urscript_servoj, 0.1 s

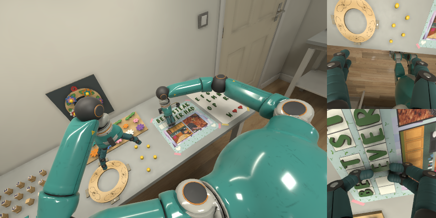R joints 115 30 -71 71 -93 92 79, 567 23 2, -1 0 -100, -97 23 1, 27, tips 0 -24 129, 12 22 130, -12 19 129. L joints 105 101 -37 115 -60 115 -39, 385 339 235, 0 -1 -100, 0 -100 1, 126, tips 0 75 145, 12 -74 147, -12 -74 147. Torso joints 345. Base. Camera 10 298 717, 66 -30 -69, -55 -82 -17
servoj([2.0021, 0.5243, -1.2472, 1.2385, -1.6229, 1.6078, 1.3803]) # right
rq_move(200) # right
set_thumb([0.000, -0.024, 0.129]) # right
set_index([0.012, 0.022, 0.130]) # right
set_middle([-0.012, 0.019, 0.129]) # right
servoj([1.8402, 1.7573, -0.6441, 2.0027, -1.0502, 2.0057, -0.6800]) # left
rq_move(0) # left
set_thumb([0.000, 0.075, 0.145]) # left
set_index([0.012, -0.074, 0.147]) # left
set_middle([-0.012, -0.074, 0.147]) # left
set_torso([0.345])
set_base([0.000, 0.000, 0.0000])

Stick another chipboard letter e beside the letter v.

servoj([2.0010, 0.5238, -1.2478, 1.2381, -1.6241, 1.6062, 1.3799]) # right
rq_move(204) # right
set_thumb([0.000, -0.023, 0.129]) # right
set_index([0.012, 0.021, 0.130]) # right
